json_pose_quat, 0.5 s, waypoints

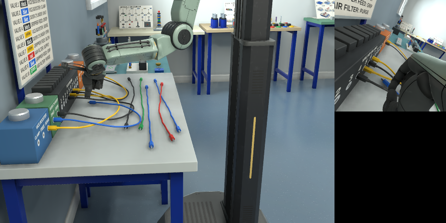R 542 57 922, 21 -22 -95, -4 -98 22, 0, tips 23 49 124, 24 68 131, 8 54 80, -14 49 71. Base. Camera 275 1443 1357, -3 -94 -35, -100 4 -1
{"arm": {"position": [0.542, 0.057, 0.922], "rotation": [0.111, 0.988, -0.007, 0.108], "gripper": 0.000, "thumb": [0.023, 0.049, 0.124], "index": [0.024, 0.068, 0.131], "middle": [0.008, 0.054, 0.080], "ring": [-0.014, 0.049, 0.071]}, "base": [0.000, 0.000, 0.000]}

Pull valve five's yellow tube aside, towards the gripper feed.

{"arm": {"position": [0.485, 0.032, 0.927], "rotation": [0.027, 0.980, -0.149, 0.128], "gripper": 0.008, "thumb": [0.022, 0.037, 0.129], "index": [0.024, 0.076, 0.130], "middle": [0.008, 0.053, 0.089], "ring": [-0.014, 0.049, 0.080]}}
